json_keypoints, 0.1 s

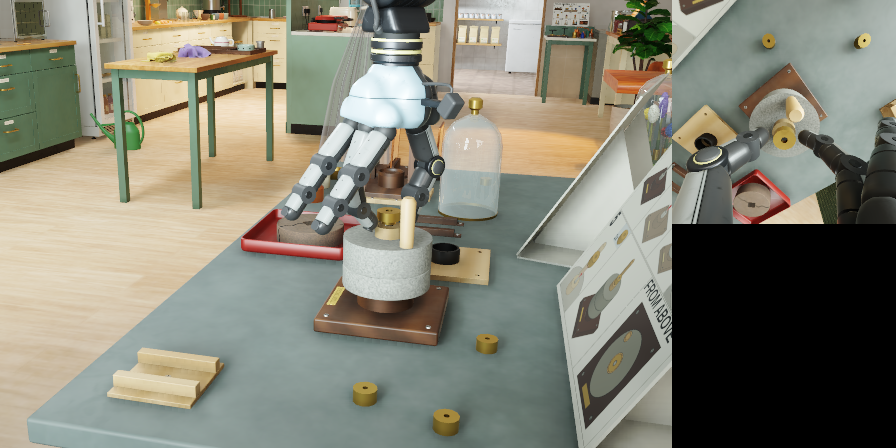R 690 17 940, 0 -1 -100, -83 -55 1, 38, tips 0 -32 176, 30 120 161, 0 30 178, -30 122 160. Camera 588 -851 1190, 4 95 -30, 100 -4 2
{"arm": {"points": [690.7, 18.5, 1060.0, 714.6, 33.4, 939.8, 666.3, 1.4, 940.2], "thumb": [0.0, -31.7, 176.1], "index": [30.3, 120.3, 160.9], "middle": [0.0, 29.5, 178.0], "ring": [-30.3, 121.7, 159.6]}}

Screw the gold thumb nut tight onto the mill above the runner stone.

{"arm": {"points": [691.3, 16.5, 1059.8, 706.3, 40.7, 939.7, 675.0, -8.1, 939.9], "thumb": [0.0, -31.6, 176.2], "index": [30.3, 123.9, 157.5], "middle": [0.0, 29.9, 177.9], "ring": [-30.3, 123.7, 158.0]}}
